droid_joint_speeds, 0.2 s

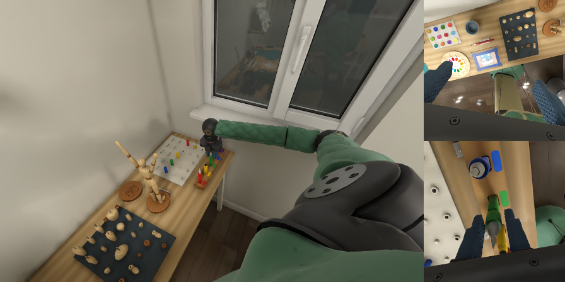R joints 27 59 -45 104 59 -84 96, 664 -448 897, 0 -1 -100, -88 -47 0, 28. L joints 144 61 -115 120 123 -99 56, 562 308 1551, 0 0 -100, 0 -100 0, 110. Torso joints 889. Base. Head -37 43. Camera 128 -50 1653, 58 -43 -69, -60 -80 0

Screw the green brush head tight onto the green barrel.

[0.17, 0.07, -0.24, -0.01, 0.09, 0.10, -1.98, 0.74, 0.00, 0.00, 0.00, 0.00, 0.00, 0.00, 0.00, 0.00, 0.000, 0.000, 0.000, 0.00, 0.00, 0.00]
